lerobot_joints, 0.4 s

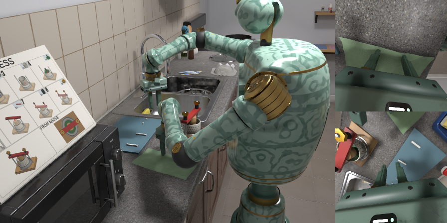R joints 105 37 -107 96 127 -95 -43, 485 -187 185, 0 0 -100, 78 63 0, 25. L joints 50 3 -68 89 91 -129 9, 386 -34 24, 1 0 -100, -95 32 0, 59. Torso joints 429. Base. Camera 128 1126 726, 20 -90 -39, -98 -21 -4
{"right_j1.pos": 105.1, "right_j2.pos": 37.3, "right_j3.pos": -106.8, "right_j4.pos": 95.9, "right_j5.pos": 127.1, "right_j6.pos": -95.3, "right_j7.pos": -43.5, "right_grip.pos": 23, "left_j1.pos": 49.9, "left_j2.pos": 2.7, "left_j3.pos": -68.1, "left_j4.pos": 88.6, "left_j5.pos": 90.9, "left_j6.pos": -129.5, "left_j7.pos": 9.4, "left_grip.pos": 53, "t1.pos": 429.2, "forward.pos": 0.0, "left.pos": 0.0, "turn_left.pos": 0.0}

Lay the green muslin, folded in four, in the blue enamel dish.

{"right_j1.pos": 105.1, "right_j2.pos": 37.3, "right_j3.pos": -106.8, "right_j4.pos": 95.9, "right_j5.pos": 127.1, "right_j6.pos": -95.3, "right_j7.pos": -43.5, "right_grip.pos": 23, "left_j1.pos": 49.5, "left_j2.pos": 2.8, "left_j3.pos": -68.1, "left_j4.pos": 88.3, "left_j5.pos": 90.1, "left_j6.pos": -128.8, "left_j7.pos": 9.1, "left_grip.pos": 53, "t1.pos": 429.2, "forward.pos": 0.0, "left.pos": -0.1, "turn_left.pos": 0.0}
